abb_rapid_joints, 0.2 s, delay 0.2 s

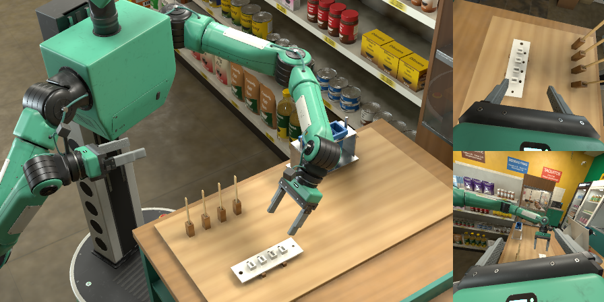R joints 10 51 28 132 -59 65 -47, 425 -283 376, 39 92 -7, 86 -34 38, 110. L joints 83 13 -86 60 -65 74 -68, 687 -52 102, -21 -53 -82, -93 36 1, 84. Torso joints 636. Base. Camera 1349 -999 1316, -51 57 -64, 78 63 -5
T_ROB_R: MoveAbsJ [10.5,51.4,27.6,131.6,-59.3,64.6,-46.8], vmax, fine, tool0;
T_ROB_R: g_MoveTo 110.0;
T_ROB_L: MoveAbsJ [82.8,12.8,-86.2,60.4,-64.9,74.0,-68.4], vmax, fine, tool0;
T_ROB_L: g_MoveTo 83.6;
Set_torso [636.0];
Set_base [0.0,0.0,0.0];

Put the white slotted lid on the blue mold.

T_ROB_R: MoveAbsJ [10.6,51.5,27.4,131.8,-59.4,64.4,-46.6], vmax, fine, tool0;
T_ROB_L: MoveAbsJ [81.0,2.8,-86.3,47.9,-65.8,73.2,-71.6], vmax, fine, tool0;
